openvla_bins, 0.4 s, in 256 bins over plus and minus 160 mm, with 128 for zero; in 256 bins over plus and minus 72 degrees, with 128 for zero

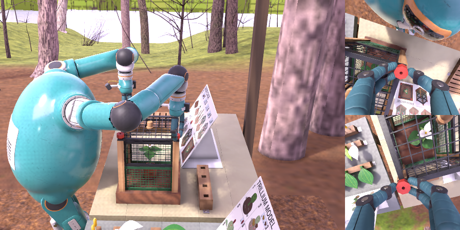R 14 76 1503, -2 92 40, 23 -38 89, 20, tips 0 -19 145, 12 19 146, -12 18 146. L -196 -16 1698, -3 92 40, -24 -39 89, 21, tips 0 19 145, 12 -19 146, -12 -20 146. Base. Camera 974, 2 -91 -40

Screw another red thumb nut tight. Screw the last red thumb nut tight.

128 128 127 128 122 125 57 128 119 130 128 137 130 128 136 130 128 128 128 128 122 125 58 128 137 130 128 120 130 128 119 130 128 128 128
